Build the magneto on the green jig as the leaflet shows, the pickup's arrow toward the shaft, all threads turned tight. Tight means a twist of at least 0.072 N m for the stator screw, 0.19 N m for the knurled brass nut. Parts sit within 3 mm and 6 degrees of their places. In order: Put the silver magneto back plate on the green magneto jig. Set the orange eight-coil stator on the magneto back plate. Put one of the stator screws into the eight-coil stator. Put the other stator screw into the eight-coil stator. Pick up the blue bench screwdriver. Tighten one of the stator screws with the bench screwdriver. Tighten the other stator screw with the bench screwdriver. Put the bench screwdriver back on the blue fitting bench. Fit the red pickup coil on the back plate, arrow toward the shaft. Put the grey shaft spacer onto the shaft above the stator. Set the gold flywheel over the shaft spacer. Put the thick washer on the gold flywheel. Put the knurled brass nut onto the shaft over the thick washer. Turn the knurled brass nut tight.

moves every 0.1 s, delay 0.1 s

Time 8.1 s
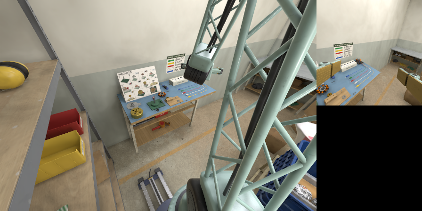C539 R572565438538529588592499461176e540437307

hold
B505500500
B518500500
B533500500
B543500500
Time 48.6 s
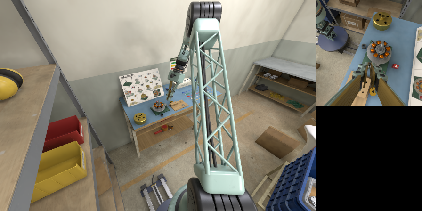C539 R520648468465586464432504574008e546508405

R474503496489499517500
R485508497493500511500
R494509498
R499507499
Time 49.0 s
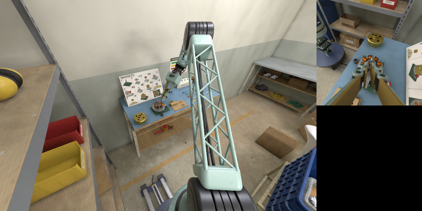C539 R510649467451573452430500572008e547520412

hold
hold
hold
R498503500
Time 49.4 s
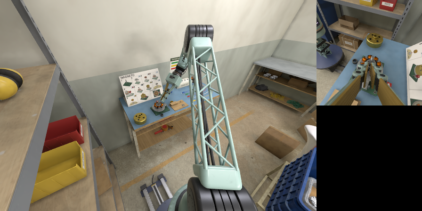C539 R510650467450572452431500572008e548520412

R497506501
R498507501
R500506500
hold
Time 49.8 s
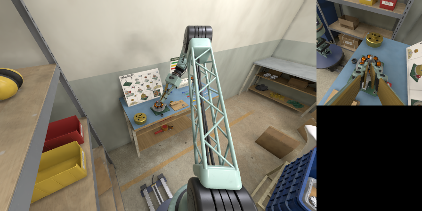C539 R509653467450572452430500572008e547522413

R500501500
hold
hold
R500502500
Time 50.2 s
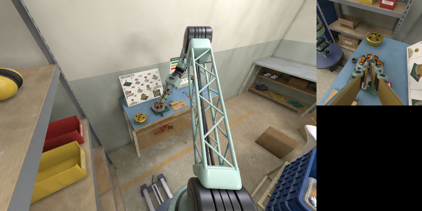C539 R509653467450572452431500572008e547522413

R500504500
hold
hold
hold
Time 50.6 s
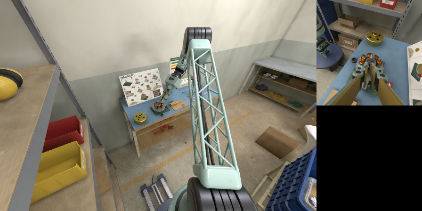C539 R509654467450572452431500572008e547522413

hold
R500500500500500499510
R500500500500500500508
hold
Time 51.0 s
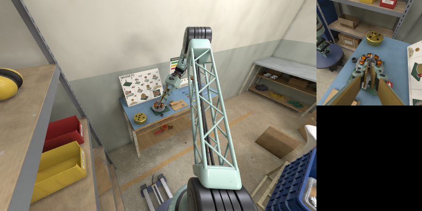C539 R509654467450572452431500572018e547522413

hold
hold
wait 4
R501495501
R503489503
